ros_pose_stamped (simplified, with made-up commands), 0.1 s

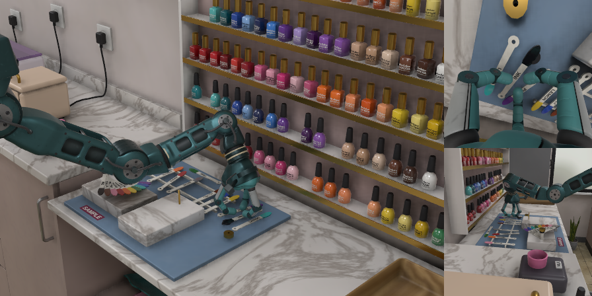R 551 -313 822, 0 0 -100, 24 97 0, 22, tips 0 -19 136, 17 10 136, -17 10 136. Base. Camera -672 -1148 1709, 73 53 -43, 59 -81 -1
pose: {position: {x: 0.5513, y: -0.3131, z: 0.8217}, orientation: {x: 0.120, y: 0.993, z: 0.001, w: 0.001}}
gripper: {position: 0.0216}
thumb: {thumb_x: 0.0000, thumb_y: -0.0190, thumb_z: 0.1362}
index: {index_x: 0.0166, index_y: 0.0096, index_z: 0.1362}
middle: {middle_x: -0.0166, middle_y: 0.0096, middle_z: 0.1363}
base: {forward: 0.0000, left: 0.0000, turn_left: 0.000}

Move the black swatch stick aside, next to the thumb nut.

pose: {position: {x: 0.5511, y: -0.3131, z: 0.8131}, orientation: {x: 0.121, y: 0.993, z: 0.000, w: 0.000}}
thumb: {thumb_x: 0.0000, thumb_y: -0.0189, thumb_z: 0.1362}
index: {index_x: 0.0165, index_y: 0.0099, index_z: 0.1361}
middle: {middle_x: -0.0169, middle_y: 0.0092, middle_z: 0.1363}
